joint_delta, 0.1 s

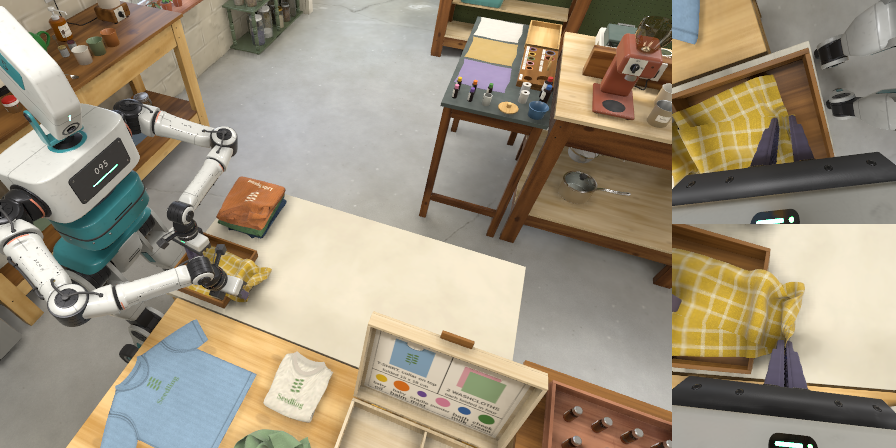R joints 76 25 -87 74 -93 64 -44, 572 -51 843, 13 34 -93, 99 0 14, 2. L joints 76 17 -95 105 -105 81 -10, 365 2 821, 0 -5 -100, -99 16 -1, 19. Torso joints 362. Base. Camera 1103 -588 2018, -24 60 -76, 93 37 0

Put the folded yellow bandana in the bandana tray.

R500500500499500500499501 L499499500496500499498497
